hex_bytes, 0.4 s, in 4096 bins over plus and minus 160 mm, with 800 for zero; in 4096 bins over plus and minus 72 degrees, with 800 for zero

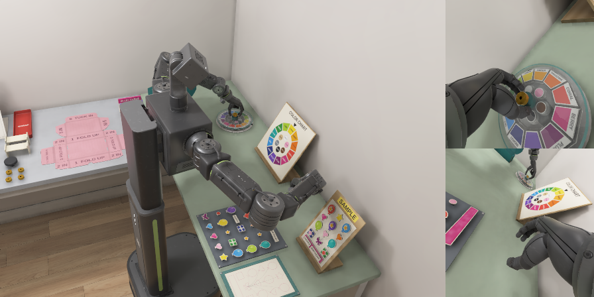R 347 1147 1109, 0 100 0, -12 0 99, 45, tips 12 11 105, 20 68 105, 5 68 105, -8 34 55, -18 33 50. L 123 1217 1776, -2 100 0, -98 -2 -19, 35, tips 13 -16 105, 20 -64 106, 6 -63 105, -8 -35 52, -19 -34 47. Base. Camera 1265, 3 64 77, 100 -5 0

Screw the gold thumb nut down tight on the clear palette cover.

80080080080080080072C8008008008008008008008008008008008008008008007F47F67F880780332F9068008008008008008007F380280080180B82380680C821800800800
